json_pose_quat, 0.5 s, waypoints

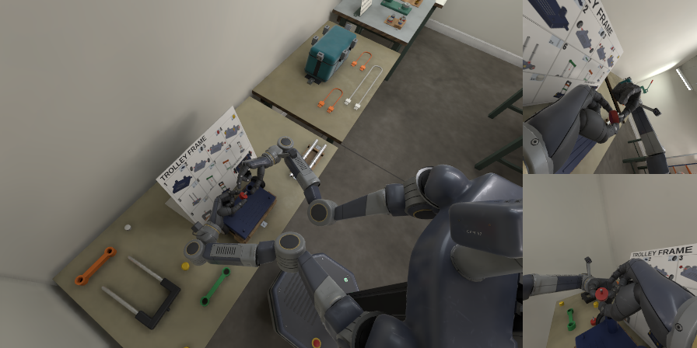R 552 -22 205, -26 88 -39, 70 45 55, 27, tips 15 18 124, 15 76 125, 6 43 74, -10 41 63, -22 40 57. L 548 12 189, -49 -87 10, -85 50 19, 12, tips 15 -28 124, 15 -66 125, 6 -45 62, -10 -42 56, -22 -42 51. Base. Camera 348 323 1016, 21 -46 -87, -82 -56 10
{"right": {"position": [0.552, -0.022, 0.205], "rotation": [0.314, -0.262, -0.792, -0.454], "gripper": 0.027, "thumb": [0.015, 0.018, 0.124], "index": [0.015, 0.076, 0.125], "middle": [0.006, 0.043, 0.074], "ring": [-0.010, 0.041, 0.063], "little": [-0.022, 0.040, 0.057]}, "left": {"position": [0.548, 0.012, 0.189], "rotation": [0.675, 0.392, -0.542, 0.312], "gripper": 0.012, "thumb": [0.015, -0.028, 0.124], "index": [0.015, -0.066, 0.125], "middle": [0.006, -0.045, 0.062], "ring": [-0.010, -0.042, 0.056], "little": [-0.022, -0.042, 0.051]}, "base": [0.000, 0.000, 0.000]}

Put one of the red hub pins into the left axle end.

{"right": {"position": [0.556, -0.038, 0.212], "rotation": [0.314, -0.263, -0.792, -0.453], "ring": [-0.010, 0.040, 0.066], "little": [-0.021, 0.040, 0.059]}, "left": {"position": [0.548, 0.012, 0.190], "gripper": 0.000, "thumb": [0.019, -0.060, 0.111], "index": [0.021, -0.034, 0.111], "little": [-0.021, -0.042, 0.051]}}
